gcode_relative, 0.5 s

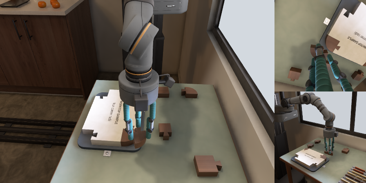R 691 -80 100, 0 0 -100, -49 -87 0, 45. Base. Camera 1110 -109 567, -80 5 -60, 7 100 -1

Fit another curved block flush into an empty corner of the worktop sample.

G91 G1 X-24.6 Y-78.8 Z0.6 A0.0 B-0.3 C-50.8 S35.5
